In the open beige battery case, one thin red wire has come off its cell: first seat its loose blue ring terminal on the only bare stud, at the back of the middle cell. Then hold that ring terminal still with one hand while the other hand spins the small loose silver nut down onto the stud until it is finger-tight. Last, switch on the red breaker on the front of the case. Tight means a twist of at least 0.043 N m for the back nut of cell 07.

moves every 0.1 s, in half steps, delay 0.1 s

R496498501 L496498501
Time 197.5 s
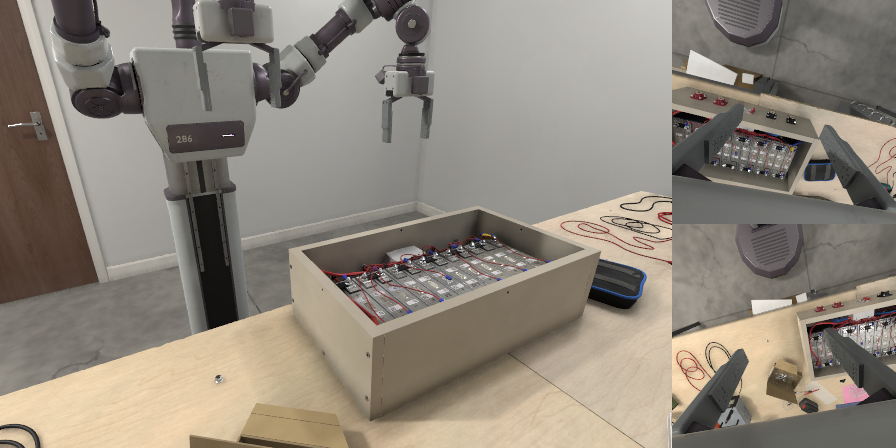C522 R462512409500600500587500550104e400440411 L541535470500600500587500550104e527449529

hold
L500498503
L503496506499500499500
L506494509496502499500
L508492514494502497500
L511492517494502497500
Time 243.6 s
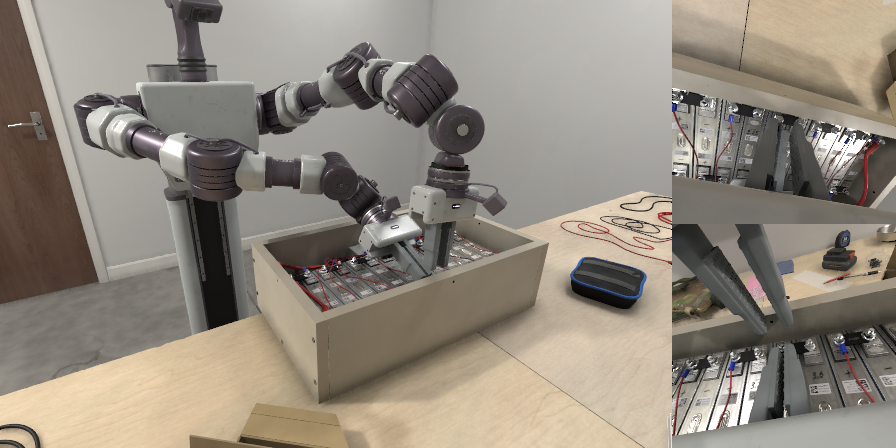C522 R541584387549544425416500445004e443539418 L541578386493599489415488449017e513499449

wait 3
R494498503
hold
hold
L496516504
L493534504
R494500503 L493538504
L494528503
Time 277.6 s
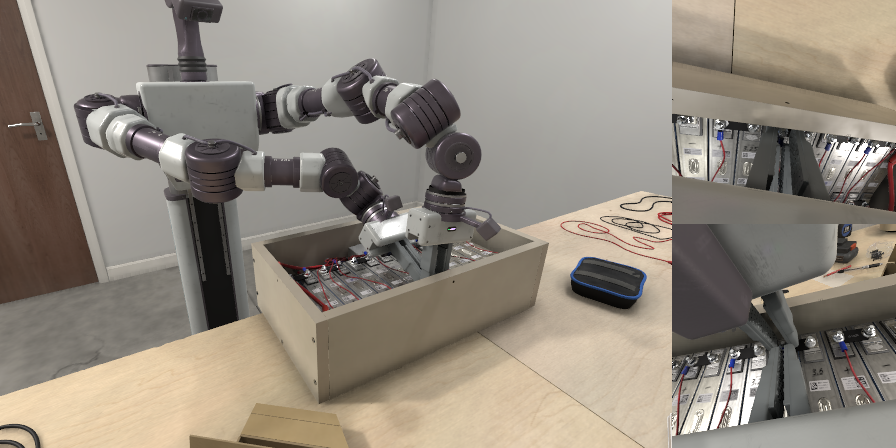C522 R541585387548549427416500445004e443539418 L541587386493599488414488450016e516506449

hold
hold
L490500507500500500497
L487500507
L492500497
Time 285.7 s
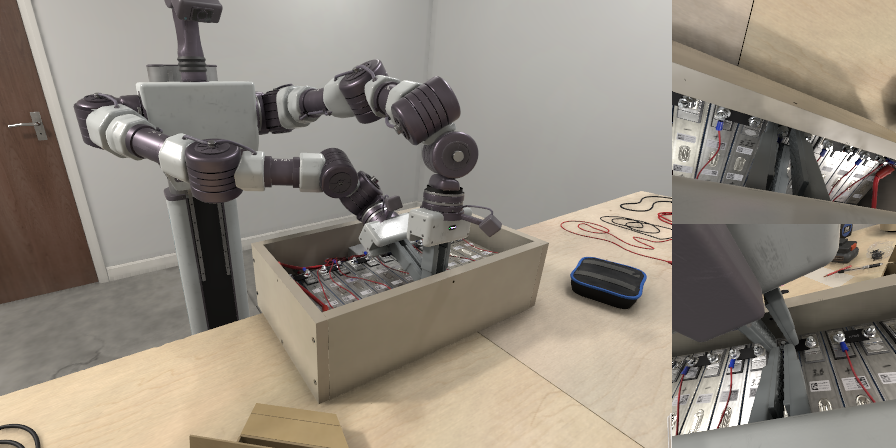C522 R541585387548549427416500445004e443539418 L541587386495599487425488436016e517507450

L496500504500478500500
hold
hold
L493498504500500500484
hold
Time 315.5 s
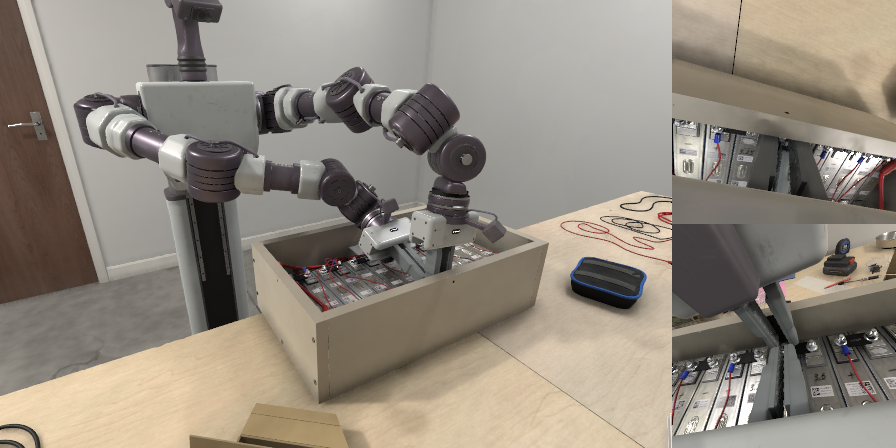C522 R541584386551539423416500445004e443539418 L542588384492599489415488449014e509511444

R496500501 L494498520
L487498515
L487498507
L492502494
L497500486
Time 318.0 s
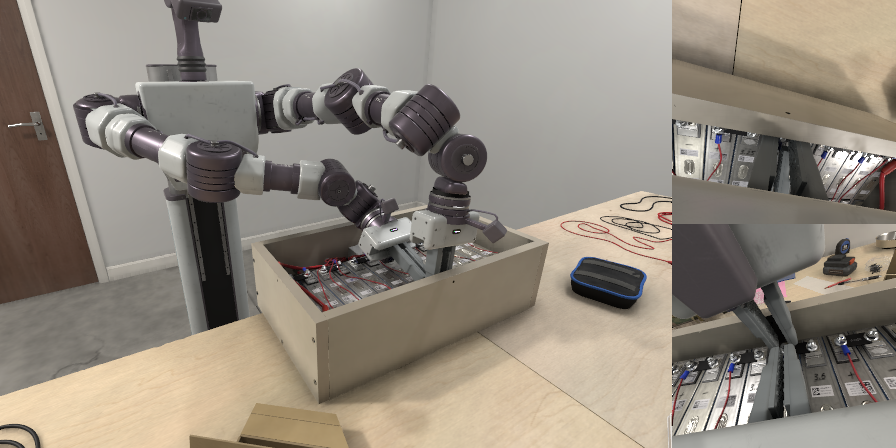C522 R541584386551539423416500445004e443539418 L542588384492599489415487449014e510511444

L487498515e524486521
L487496507
L492500494
L497498486
L504496490
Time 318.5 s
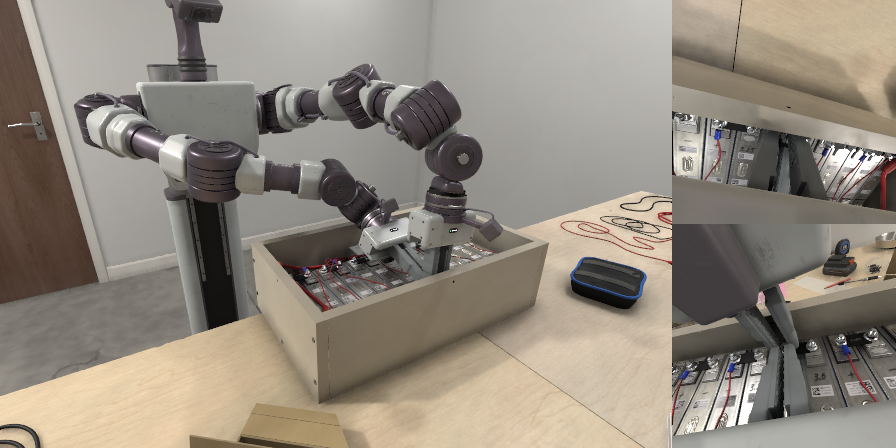C522 R541584386550539423416500445004e443539418 L541588384493599489415488448014e510510444

L507496501
L503498509
L496498507
R496500501 L493498507
hold
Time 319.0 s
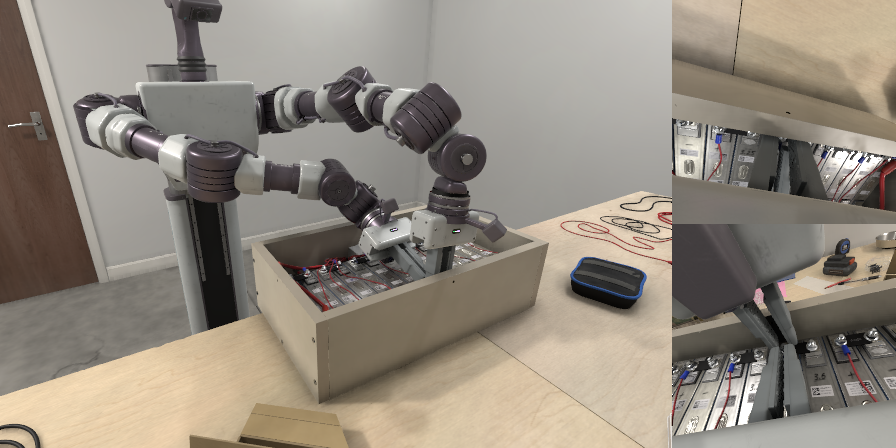C522 R541584386550539423416500445004e443539418 L542588384492599489415488449014e511510445

hold
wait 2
L494498506
L493496507
hold
L493498507
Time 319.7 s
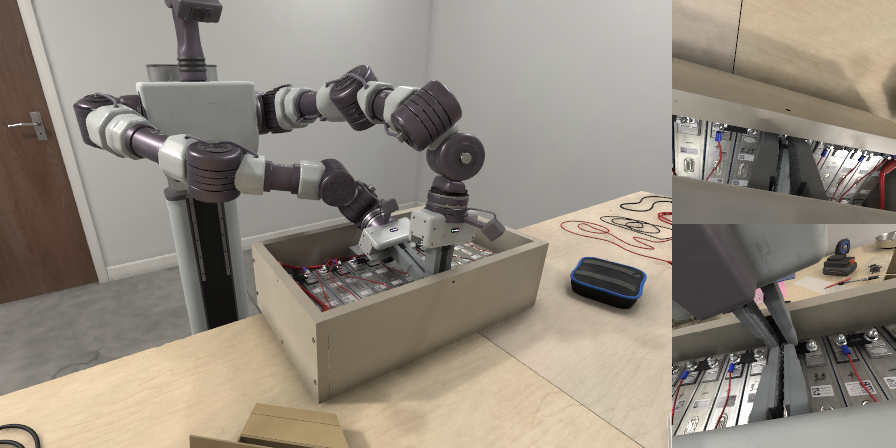C522 R541584386550539423416500445004e443539418 L541587385493599489415488449013e512509445

hold
hold
L496498507500488500503
L496500507500476500500e514500509
L497500506499470499500e518496516
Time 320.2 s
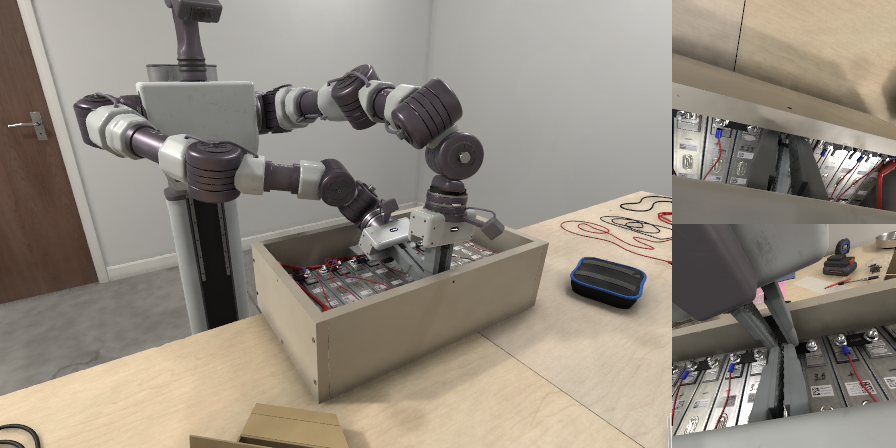C522 R541584386551539423416500445004e443539418 L541588385494599488420488442016e513509447

L497498506499474499500
L496498504500484500500
L496498504
L493498504500498500500
L494498506500500500484
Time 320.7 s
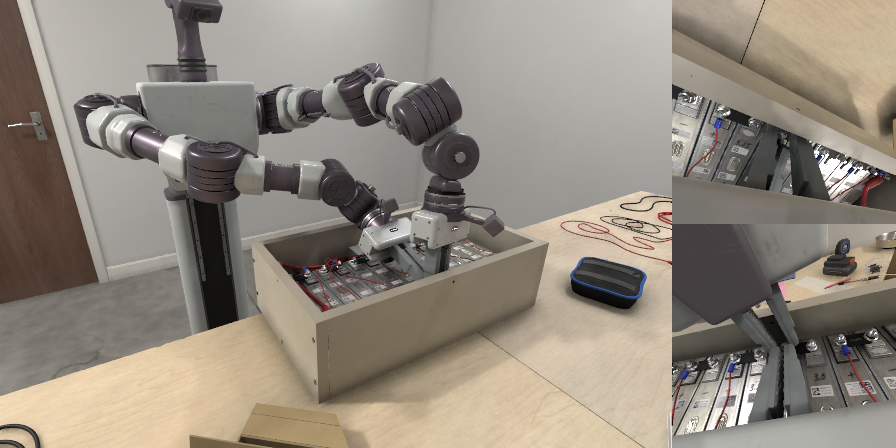C522 R541584386551539423416500445004e443540418 L542587385495599487428488432016e515508449

L497498506500500500500
hold
L496498504
hold
hold
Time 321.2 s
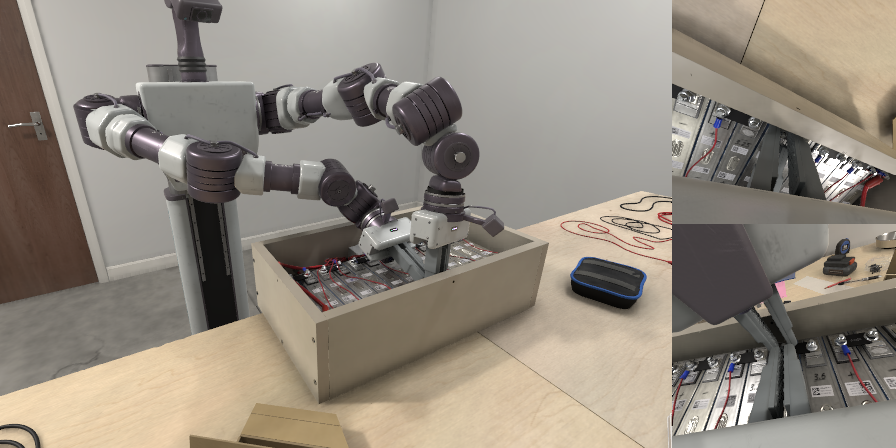C522 R541584386550539423416500445004e443540418 L542588385495599487428488432011e515508448

L496498504500502500500
L496498504500516500500
L493498504499530499500
L493498504499538499500
L493498504500538500500
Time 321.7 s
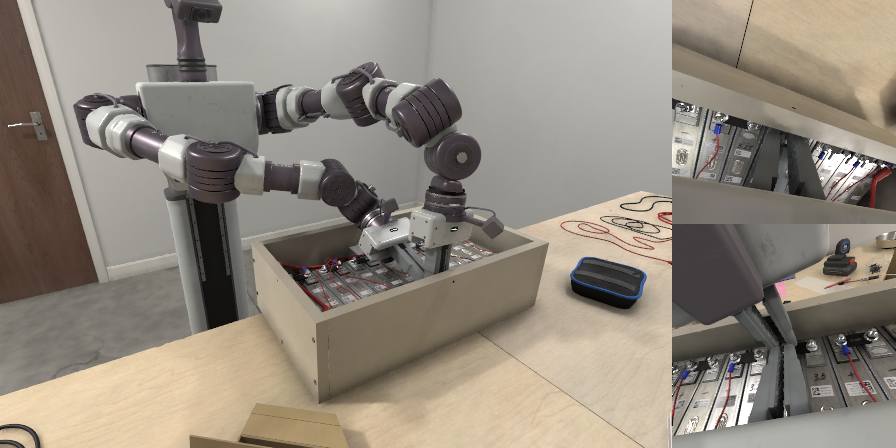C522 R541584386550539423416500445004e443540418 L541588385493599488417487446011e514508448

L493498504501540499500
L493498504500538497500
L493498504499524499500
L494498506500510500510
L496498504500502500505
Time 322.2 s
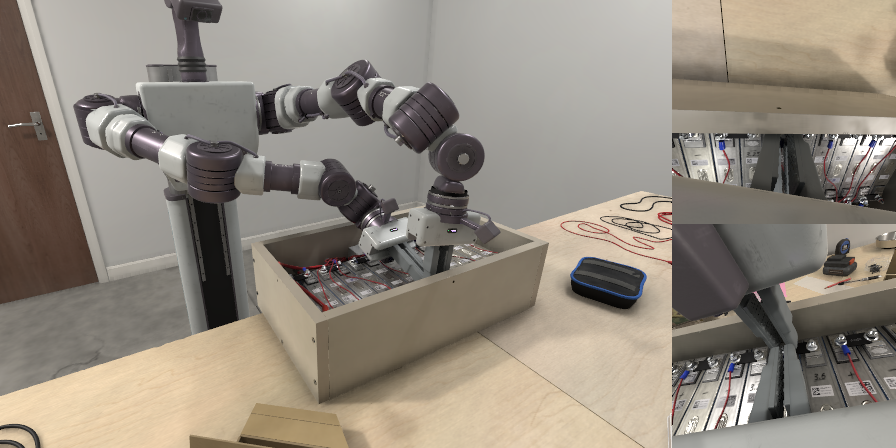C522 R541584386550539423416500445004e443540418 L541587385491599490406488467012e512507446

L496498504500500500500
hold
L496500504500498500500
L496500504500484500500
L497498506500470500500
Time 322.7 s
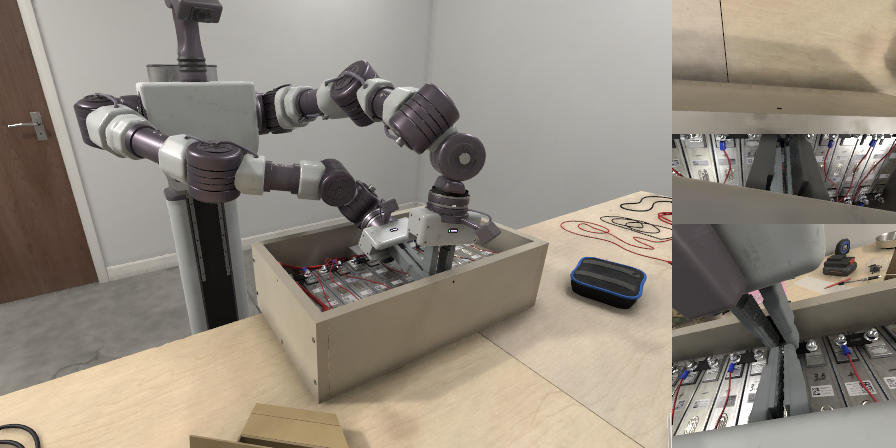C522 R541584386550539423416500445004e443540418 L541587385491599490408488464016e512508446

L497498506500462500500
L497498506500462500500
L497500506500460500500
L499500507500464500500
L497498506500476500500
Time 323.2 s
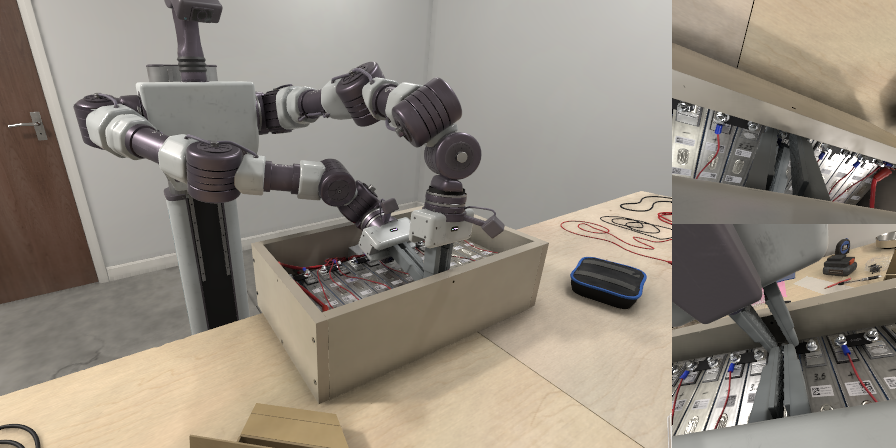C522 R541584386550539423416500445004e443540418 L542588385495599487425488435016e515508448

hold
L493498504
L493498504500502500484
hold
hold
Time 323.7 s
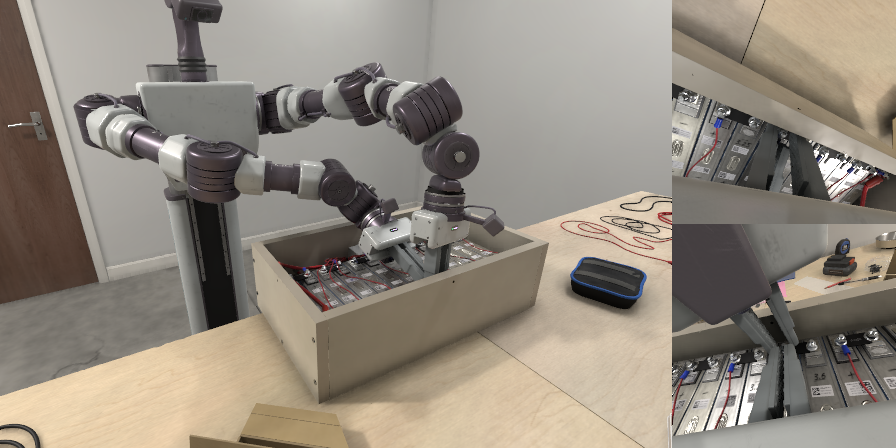C522 R541584386550539423416500445004e443540418 L542587385495599487427488432013e515508449

hold
hold
hold
L496498504500502500500
L496498504500514500500
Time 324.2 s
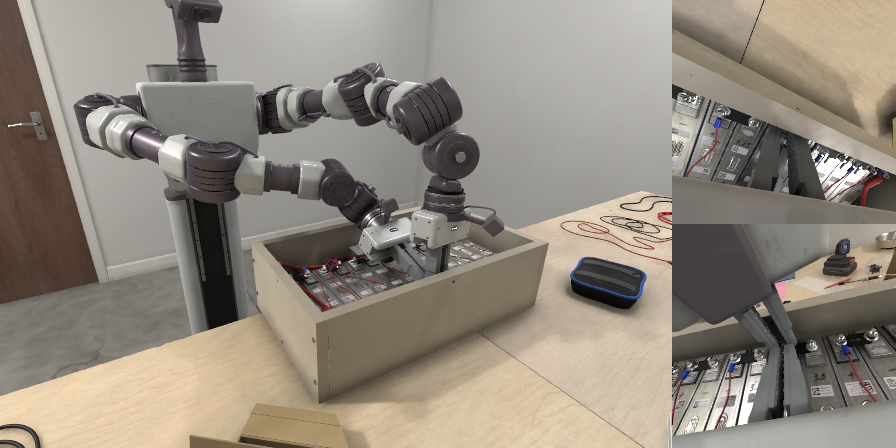C522 R541584386550539423416500445004e443540418 L541587385495599487427487433011e515508448

L493498504499528499500
L493498504500538497500
L493498504500540500500
L493498504500540500500
L493500504500538500500
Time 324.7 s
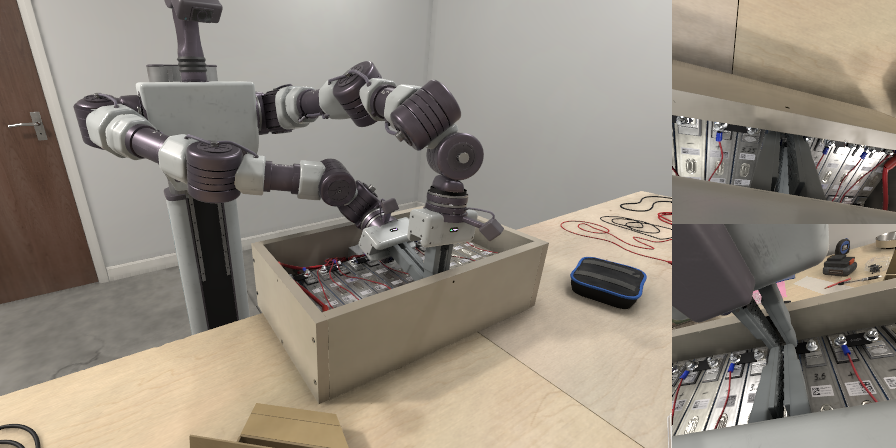C522 R541584386551539423416500445004e443540418 L541587385491599489410487457011e513508447

L493500504499524499500
L494500506500510500510
L493500504500502500508
hold
hold
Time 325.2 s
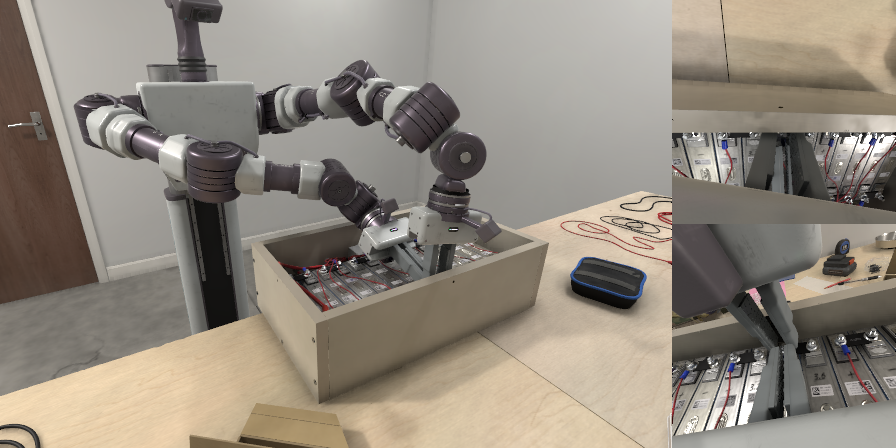C522 R541584386550539423416500445004e443540418 L541587385491599490406488468016e512507446

L496500504500498500500
L496500504500488500500
L497500503500478500500
L499500504500472500500
L499498504500472500500
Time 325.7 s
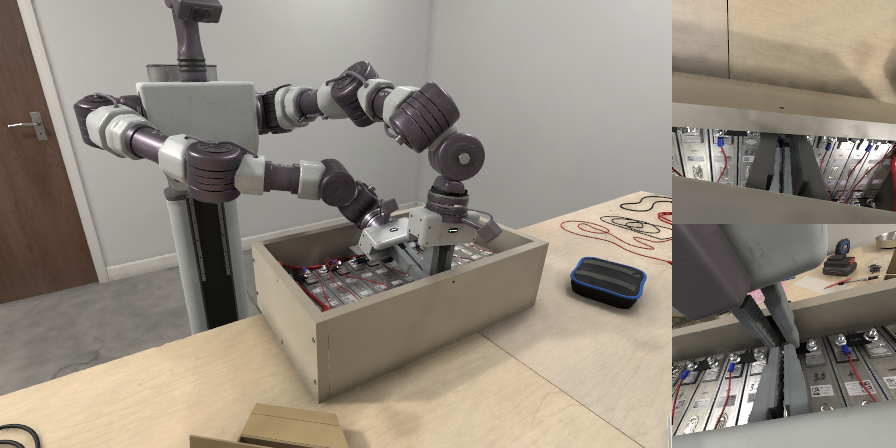C522 R541584386550539423416500445004e443540418 L541587385492599489411488456016e512508446

L497498506500482500500
hold
hold
hold
L494498506500488500500
L494498506500476500500
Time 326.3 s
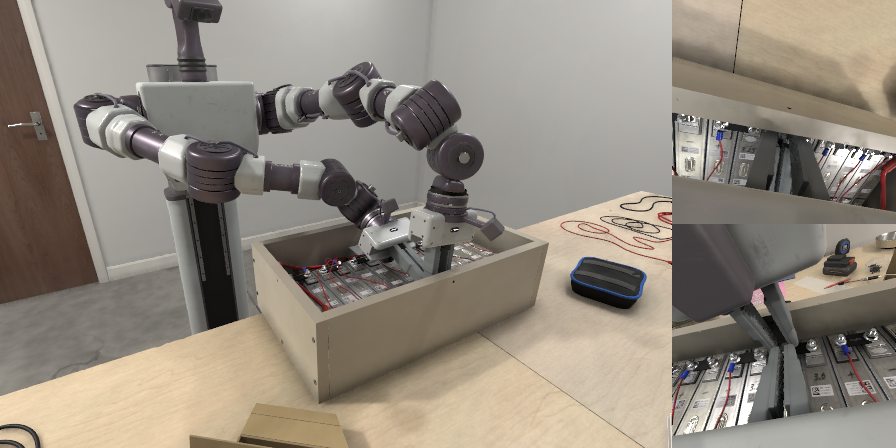C522 R541584386550539423416500445004e443540418 L541587385493599489415488449016e513508447

L497500506500470500500
L497500506499472499500
L496498504499482499500
hold
hold
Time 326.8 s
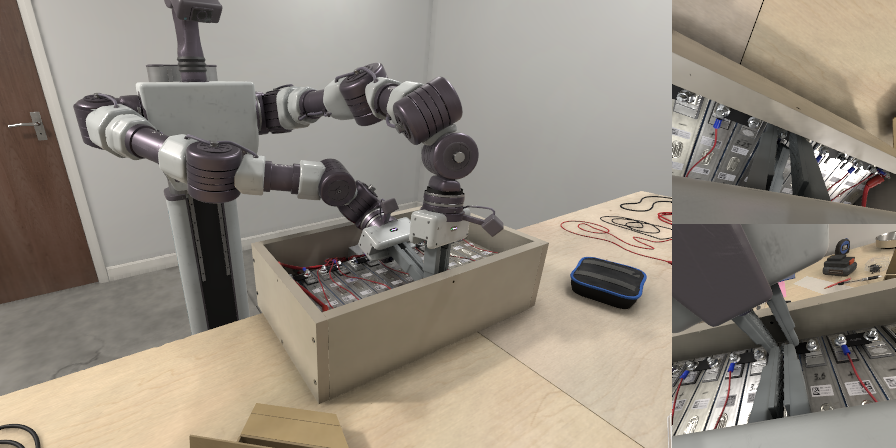C522 R541584386550539423416500445004e443540418 L542587385496599487428488432016e516508449

L494498503500500500484
L496498504
hold
hold
hold
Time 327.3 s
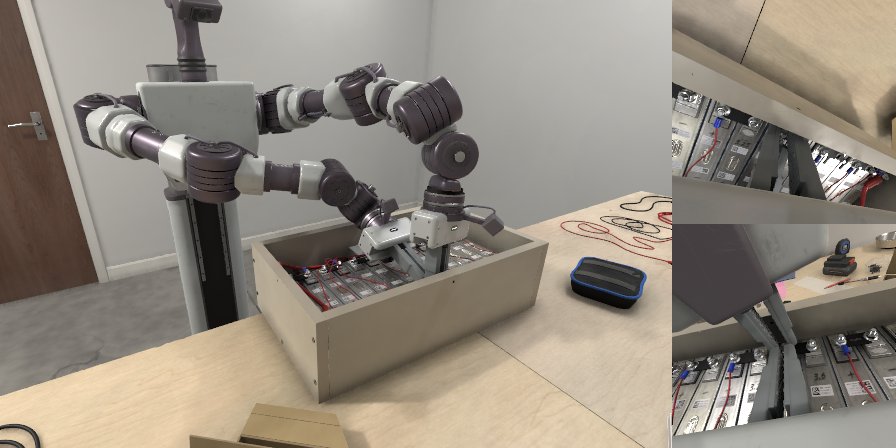C522 R541584386550539423416500445004e443540418 L542587385495599487428487432011e516508449

hold
L494498506501504499500
L494498506501516499500
L493498504500530500500
L493498504500538500500
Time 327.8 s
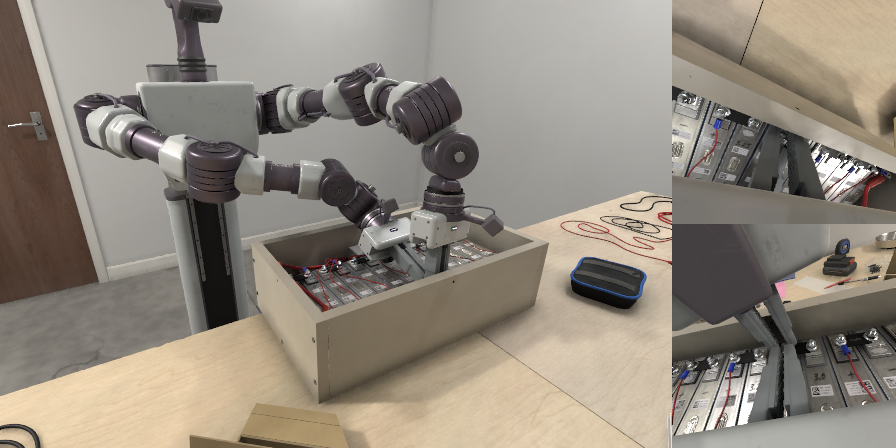C522 R541584386550539423416500445004e443540418 L541587385495599487423488437011e515508448

L493498504500540500500
L493498504500540500500
L493500504500538500500
L494500506500524500500
L496500504500510500510
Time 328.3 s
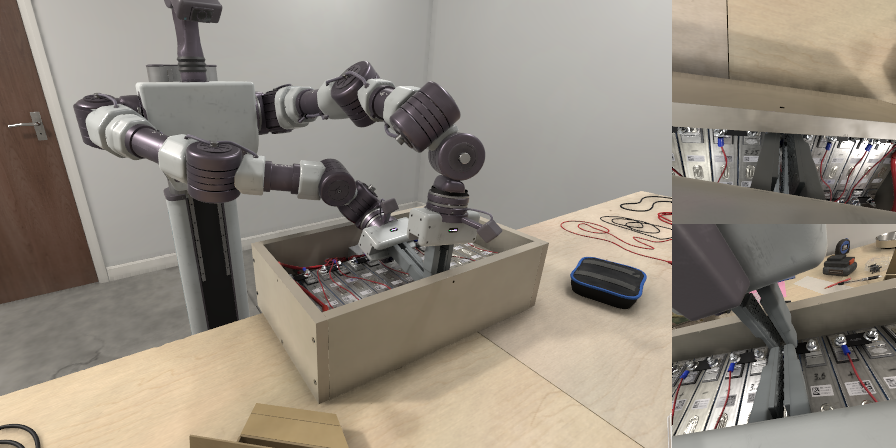C522 R541584386550539423416500445004e443540418 L541587385491599490407488466010e512508446

L494500503500502500508
L494500503
hold
L496500504500496500500
L496500504500488500500
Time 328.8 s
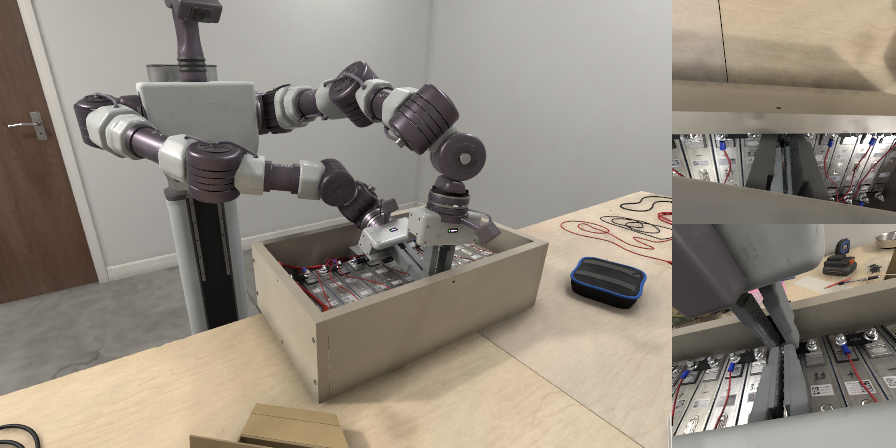C522 R541584386550539423416500445004e443540418 L541587385490599490406488468016e511508445

L499500504499478499500
L499498504499472499500
L499498504500472500500
L496498504500482500500
hold
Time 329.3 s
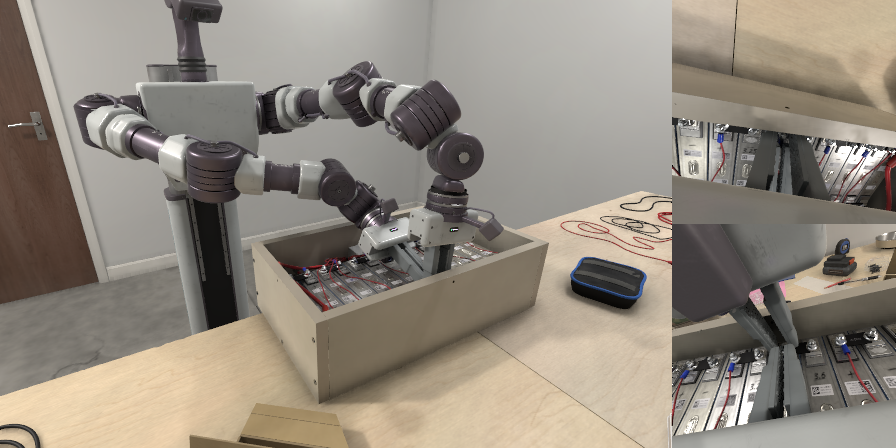C522 R541584386550539423416500445004e443540418 L541587385493599488414488450016e513508447

L494498506
hold
hold
hold
hold
L496498501
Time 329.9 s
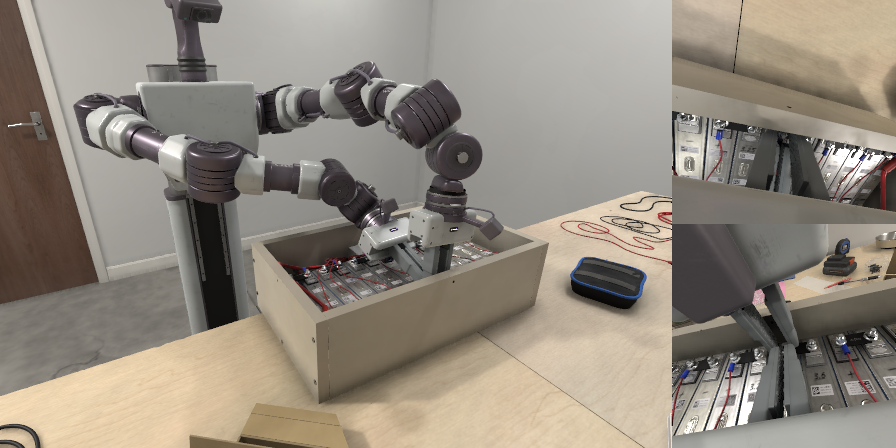C522 R541584386550539423416500445004e443540418 L541587385493599488415488449016e514508447

hold
hold
L496500504
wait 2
R497500500500500500510
R497500500500500500509
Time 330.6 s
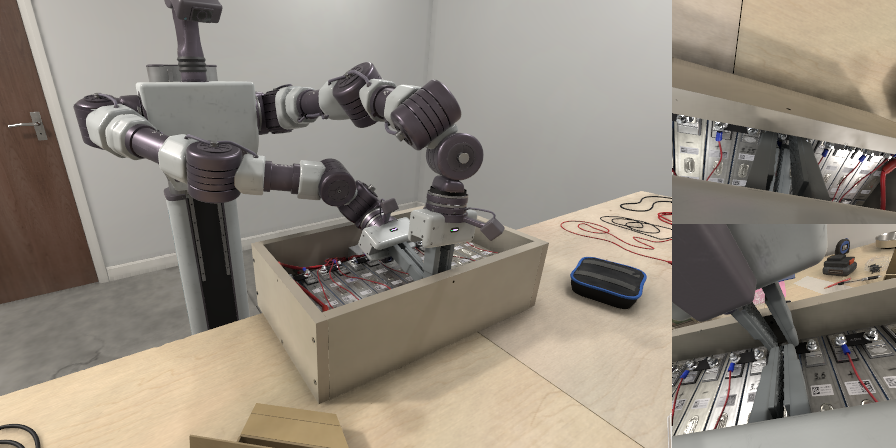C522 R541584386550539423416500445004e443540418 L541587385493599488415488449016e513508447

hold
hold
R494500497
hold
R493492501 L494488503500500500503
